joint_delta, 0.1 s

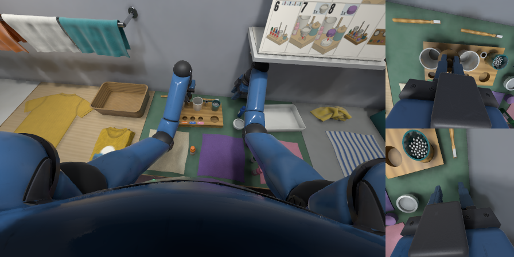R joints 5 41 74 16 -108 -89, 675 -212 118, 12 26 -96, 99 -3 12, 41. L joints -16 33 96 -4 -111 10, 629 75 153, 31 -2 -95, -7 -100 0, 16. Torso joints 618. Base. Camera 95 5 725, 47 3 -88, 7 -100 0

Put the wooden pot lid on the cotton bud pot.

L455515472494512518494 B500500500
